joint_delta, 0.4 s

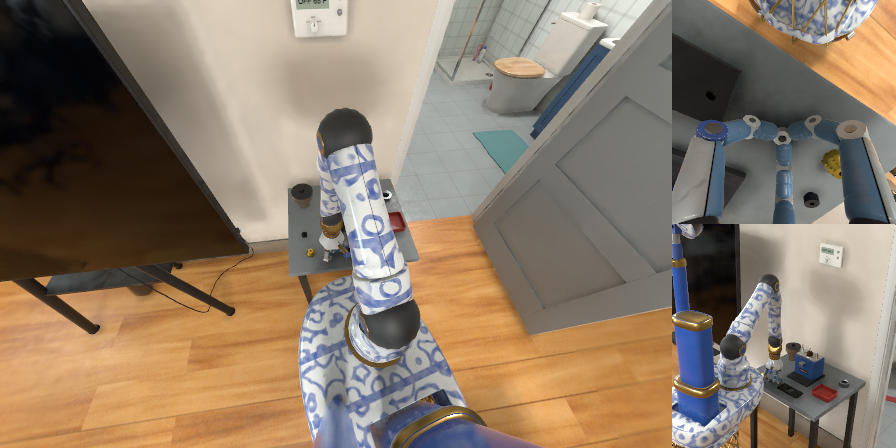R joints 1 45 1 128 -6 7 -72, 398 1 667, -1 0 -100, 21 98 0, 13, tips 0 -16 132, 13 6 132, -12 7 132. Torso joints 465. Base. Camera 7 127 1477, 53 -19 -83, -34 -94 0

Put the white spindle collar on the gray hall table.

R500511499498498490500487t500504498i494497497m505496497 B500500500
